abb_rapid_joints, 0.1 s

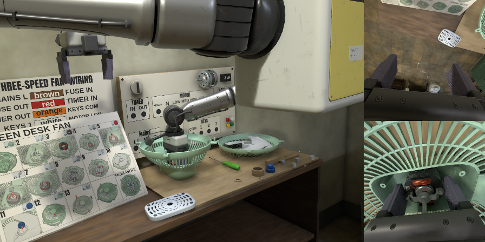R joints 63 15 -89 72 -114 77 -26, 552 -45 60, 0 0 -100, 100 -8 0, 70. L joints 103 66 -90 123 101 -97 58, 416 306 402, 0 0 -100, 0 -100 0, 94. Torso joints 430. Base. Camera -314 591 431, 77 -60 -20, -62 -78 -6
T_ROB_R: MoveAbsJ [62.7,15.0,-88.6,72.1,-113.7,76.9,-26.1], vmax, fine, tool0;
T_ROB_R: g_MoveTo 69.9;
T_ROB_L: MoveAbsJ [103.0,65.6,-90.0,122.8,101.1,-97.1,57.9], vmax, fine, tool0;
T_ROB_L: g_MoveTo 94.0;
Set_torso [430.1];
Set_base [0.0,0.0,0.0];

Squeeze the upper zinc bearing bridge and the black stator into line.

T_ROB_R: MoveAbsJ [63.0,15.2,-88.5,72.6,-113.5,77.3,-25.9], vmax, fine, tool0;
T_ROB_R: g_MoveTo 76.9;
